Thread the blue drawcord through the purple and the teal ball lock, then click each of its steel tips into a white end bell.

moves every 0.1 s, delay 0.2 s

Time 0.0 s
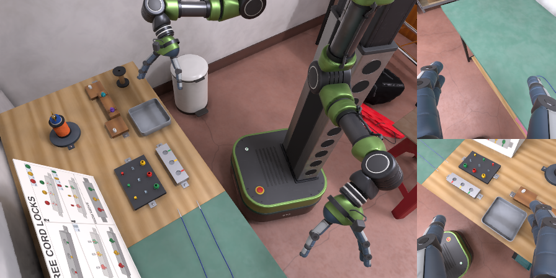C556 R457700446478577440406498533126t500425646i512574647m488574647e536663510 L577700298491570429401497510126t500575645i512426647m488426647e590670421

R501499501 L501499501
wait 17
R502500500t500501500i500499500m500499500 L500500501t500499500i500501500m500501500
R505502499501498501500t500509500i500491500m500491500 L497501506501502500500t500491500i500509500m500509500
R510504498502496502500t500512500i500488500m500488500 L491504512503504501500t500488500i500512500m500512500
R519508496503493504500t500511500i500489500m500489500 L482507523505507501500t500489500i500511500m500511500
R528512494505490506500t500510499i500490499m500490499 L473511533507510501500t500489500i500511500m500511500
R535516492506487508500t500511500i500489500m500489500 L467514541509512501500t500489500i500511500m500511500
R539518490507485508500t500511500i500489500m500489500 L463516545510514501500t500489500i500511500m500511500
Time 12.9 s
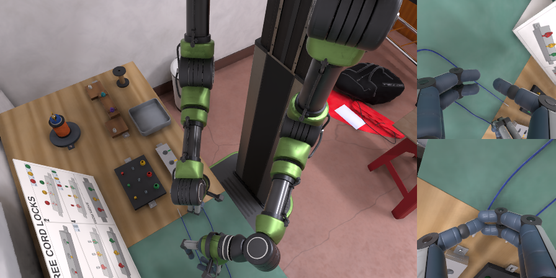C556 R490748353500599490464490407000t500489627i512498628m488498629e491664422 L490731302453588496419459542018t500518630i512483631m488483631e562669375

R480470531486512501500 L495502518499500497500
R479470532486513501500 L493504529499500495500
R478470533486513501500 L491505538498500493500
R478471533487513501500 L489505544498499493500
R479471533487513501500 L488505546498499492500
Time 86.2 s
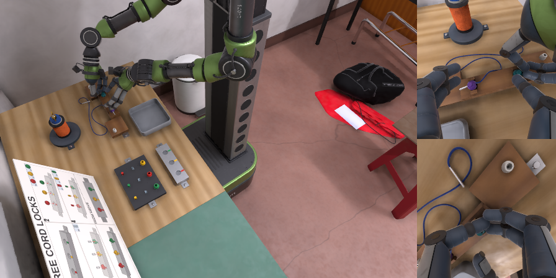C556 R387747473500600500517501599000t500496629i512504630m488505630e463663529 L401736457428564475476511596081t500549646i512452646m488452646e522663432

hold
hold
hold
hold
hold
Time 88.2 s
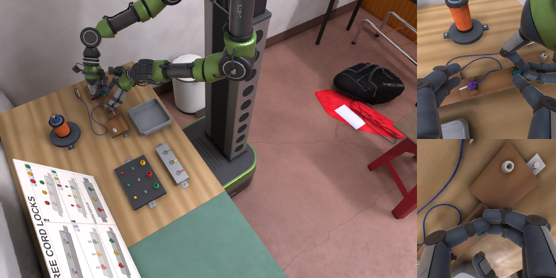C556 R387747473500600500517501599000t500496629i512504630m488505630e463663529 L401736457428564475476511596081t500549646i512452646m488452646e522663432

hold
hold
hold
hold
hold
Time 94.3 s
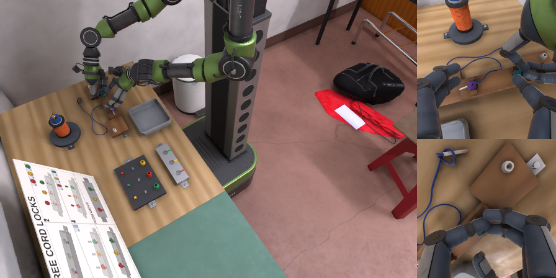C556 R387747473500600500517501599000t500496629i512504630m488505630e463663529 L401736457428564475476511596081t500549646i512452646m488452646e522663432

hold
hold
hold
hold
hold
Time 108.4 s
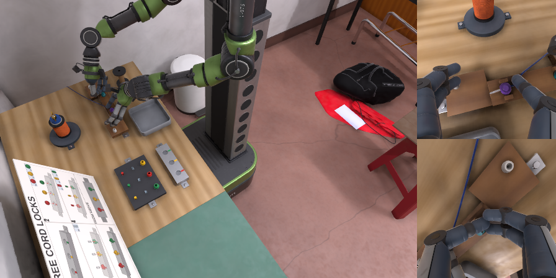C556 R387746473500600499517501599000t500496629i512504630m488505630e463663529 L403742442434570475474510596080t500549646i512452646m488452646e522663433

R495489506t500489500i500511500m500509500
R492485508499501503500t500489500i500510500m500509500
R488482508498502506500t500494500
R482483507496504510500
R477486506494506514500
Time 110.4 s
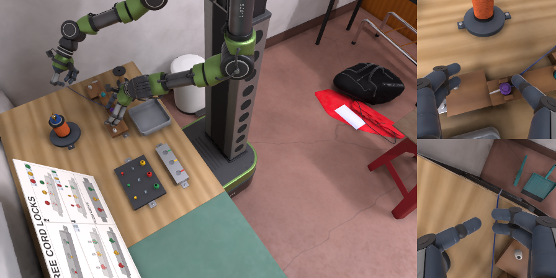C556 R347745483477597491545519587013t500484629i512515630m488515630e447663522 L403742442434571475474510596080t500549645i512452646m488452646e522663433

R500499500
hold
hold
hold
R502502501501501497500
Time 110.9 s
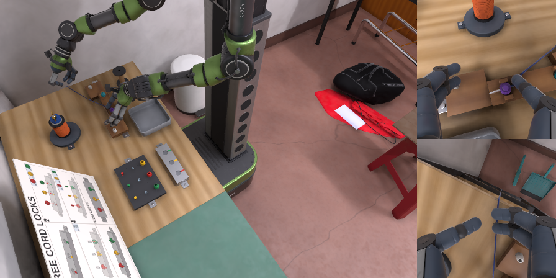C556 R347745483477597491546519587013t500484629i512515630m488515630e446663522 L403742442434570475474510596080t500549645i512452646m488452646e522663433

R503505502502503493500
R505510504503505488500
R506514505504507485500 Lt500500499
R505516505505507485500 Lt500500499
R505516505504506487500 Lt500501500
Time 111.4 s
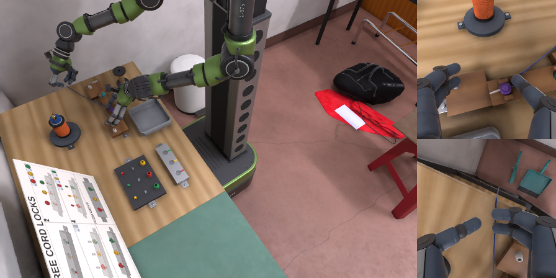C556 R348748485488599495552511585013t500484629i512515630m488515630e442663521 L403742442434570475474510596080t500549645i512452646m488452646e522663433

R503513503503504491500 Lt500500501
R503512502
R502509501
R502506500
R501503500
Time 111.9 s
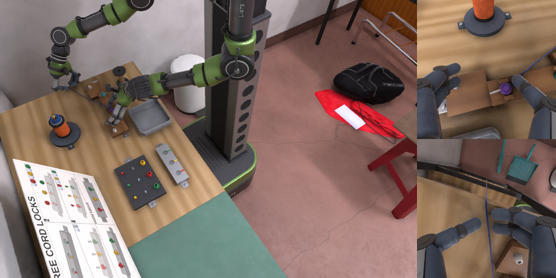C556 R349754486500600500557500582013t500484629i512515630m488515630e436662519 L403742442434570475474510596080t500549645i512452646m488452646e522663433

hold
hold
Rt500499501
hold
hold
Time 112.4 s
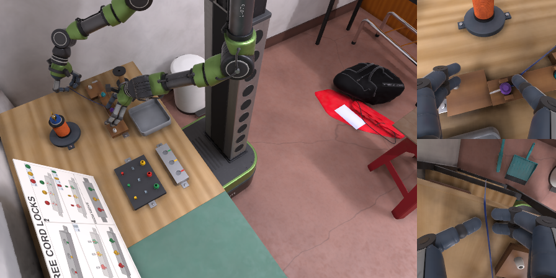C556 R349755486500600500557500582013t500484629i512515630m488515630e435662519 L403742442434570475474510596080t500549646i512452646m488452646e522663433

Rt500504501i500495500m500496500
hold
Rt500505500i500495500m500496500
Rt500505500i500495500m500495500
Rt500505500i500495500
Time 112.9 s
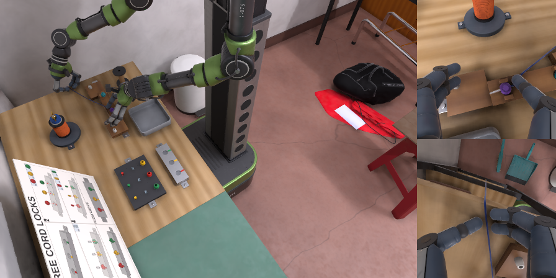C556 R349755486500600500557500582006t500488629i512511631m488511630e435662519 L403742442434570475474510596080t500549646i512452646m488452646e522663433

Rt500504500i500495500m500495500 Lt500499500
Rt500504500i500496500m500495500
Rt500502499i500498499m500499499
Rt500505497i500496498m500497498
Rt500507495i500494496m500495497
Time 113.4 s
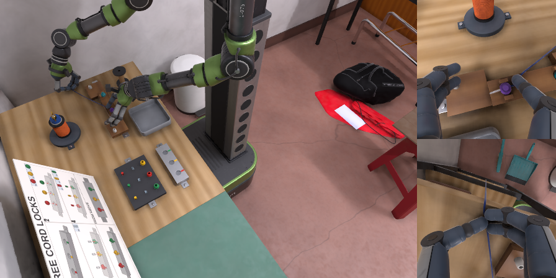C556 R349755486500600500557500582000t500494629i512505631m488506630e435662519 L403742442434570475474510596080t500549646i512452646m488452646e522663433

hold
R500499500
R500498500
R501496500
R502494498
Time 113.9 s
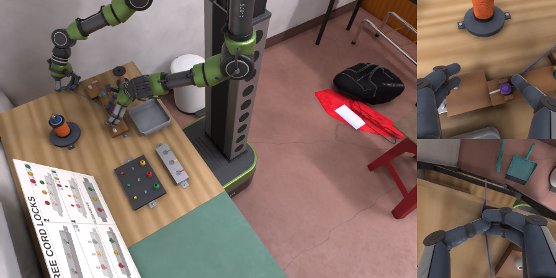C556 R349755486500600500557500582000t500497627i512503629m488504629e435662519 L403742442434570475474510596080t500549646i512452646m488452646e522663433

R504492496
R507491492m500496498
R510492489
R512494486
R513496485
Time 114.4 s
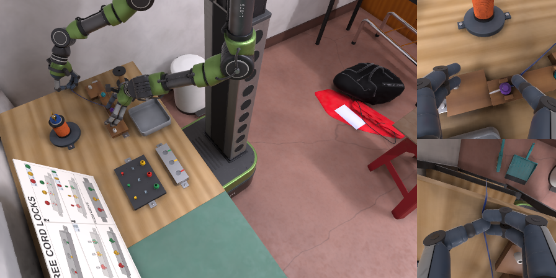C556 R350752484500600500557500582000t500497627i512503629m488504629e438662519 L403742442434570475474510596080t500549645i512452646m488452646e522663433

R511496485 Lt500500499
R510497488 Lt500500499
R507498492 Lt500501500
Lt500500501
hold
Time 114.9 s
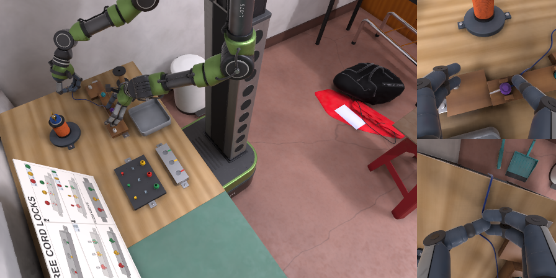C556 R355751479500600500557500582000t500497627i512503629m488504629e441663519 L403742442434570475474510596080t500549645i512452646m488452646e522663433

hold
hold
hold
hold
R502498497499500499500
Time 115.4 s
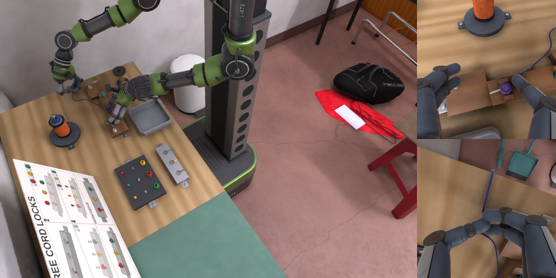C556 R356751478500600500557500582000t500497627i512503629m488504629e441663519 L403742442434570475474510596080t500549646i512452646m488452646e522663433

R504497494497499499500
R508495488494498497500
R511494483491498496500
R513492479488498495500
R515491477487498494500
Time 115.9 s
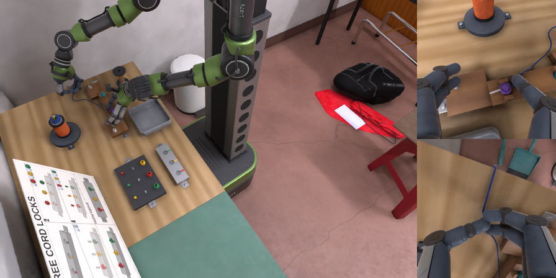C556 R357750475502600496556502583000t500497627i512503629m488504629e442663519 L403742442434570475474510596080t500549646i512452646m488452646e522663433

R515490476487497494500
R515491476487497493500
R515491475486497493500
R515491475486497493500
R515491475487498494500
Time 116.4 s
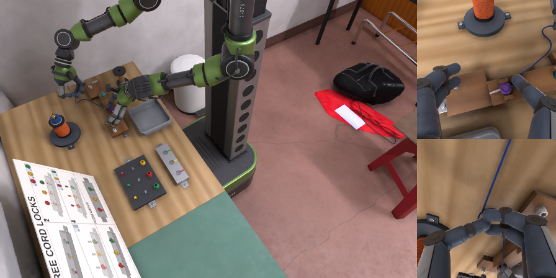C556 R364746464513596476554513583000t500497627i512503629m488504629e442663519 L403742442434570475474510596080t500549646i512452646m488452646e522663433

R516492476488498494500
R516494476491498496500
R516496476494499497500
R516497475
R516498475498500499500
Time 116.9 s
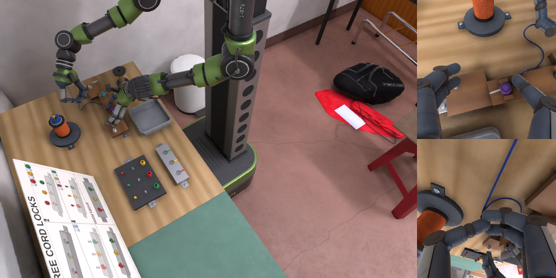C556 R370743455520591463552522582000t500497627i512503629m488504629e442663519 L403742442434570475474510596080t500549646i512452646m488452646e522663433

R516498475
R516499476
R515499476
R516499476
R515499476
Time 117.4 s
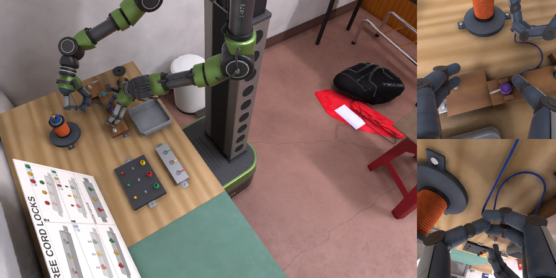C556 R377743443521590462552523582000t500497627i512503629m488503629e443663518 L403742442434570475474510596080t500549646i512452646m488452646e522663433

R515499476 Lt500500499
R514499478
R513499480
R510499484 Lt500499500
R509499487
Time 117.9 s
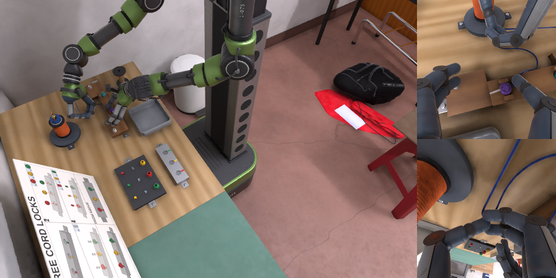C556 R382743434521590462553523582000t500497627i512503629m488503629e444663517 L403742441434570475474510596081t500549645i512452646m488452646e522663433

R507499489 Lt500499501
R507499489
R506499489
R506499489
R506499489
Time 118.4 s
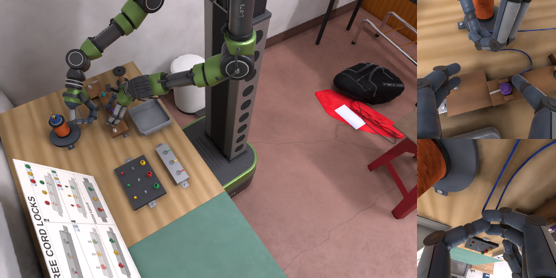C556 R385743429521590462552523582000t500497627i512503629m488503629e443663516 L403742442434570475474510596080t500549645i512452646m488452646e522663433

R506499490
R506499490
R507499490
R507500489
R507500490
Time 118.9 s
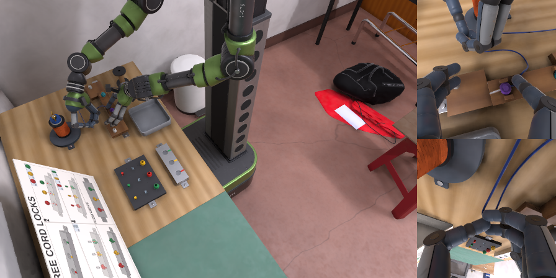C556 R388742424521590461553523582000t500497627i512503629m488503629e443663515 L403742442434570475474510596080t500549645i512452646m488452646e522663433

R506499489
R506499490
R506499490i500496498
R506499490
R506499489
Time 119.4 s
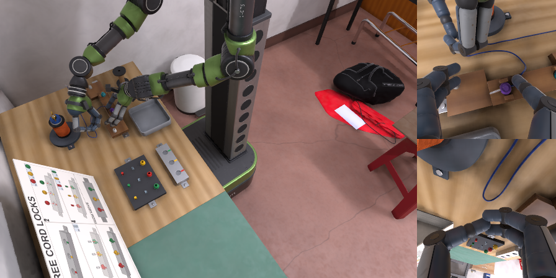C556 R390743420521590461553523582000t500497627i512503629m488503629e442663513 L403742442434570475474510596080t500549645i512452646m488452646e522663433

R506499489
R507500489
R507500489
R506500489t500501500i500498500m500499500
R506499489t500499502i500500501m500501501
